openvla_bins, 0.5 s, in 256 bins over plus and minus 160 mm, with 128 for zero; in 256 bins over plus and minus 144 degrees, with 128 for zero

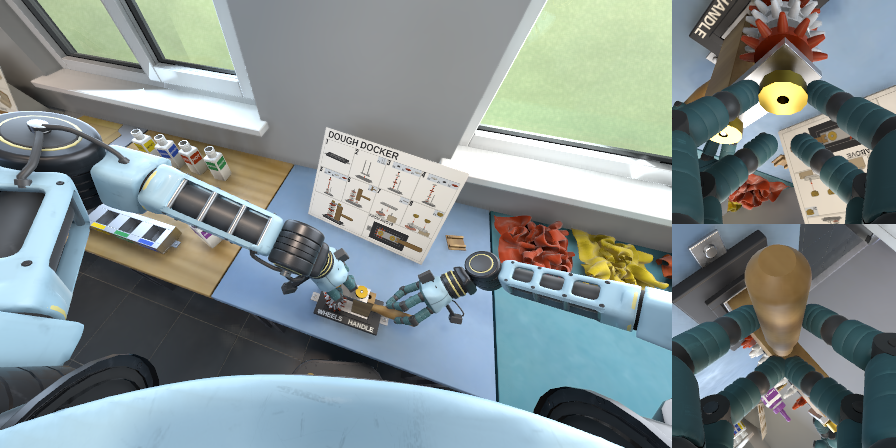R 148 213 586, -79 50 34, -26 24 -94, 20, tips 18 -20 131, 19 17 131, -19 6 130, -19 -5 131. L 12 124 542, 32 40 86, -44 -74 51, 24, tips 19 20 131, 19 -21 131, -19 -12 129, -19 12 129. Base. Camera 704, 0 -56 -83

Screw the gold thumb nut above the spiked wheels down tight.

128 128 128 128 128 128 11 128 128 128 128 128 128 128 128 128 128 128 128 125 137 122 128 158 173 18 128 125 127 128 133 126 128 132 126 128 124 126 128 128 128
